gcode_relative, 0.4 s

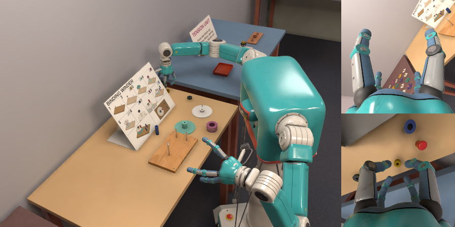R 472 -536 66, 5 1 -100, -22 -97 -2, 42, tips 0 -28 123, 28 0 123, 0 28 123, -27 0 123. L 381 417 396, 74 -67 -9, -67 -70 -25, 126, tips 0 73 123, 73 0 123, 0 -73 123, -73 0 123. Base. Camera 480 1189 1216, -1 -78 -62, -100 7 -7

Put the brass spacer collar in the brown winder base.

T1 G91 G1 X-1.0 Y0.3 Z-15.5 A-0.4 B2.2 C-1.9 S42.3
T2 G91 G1 X-0.2 Y-0.2 Z0.4
M100 (base) 0.2 0.0 0.0
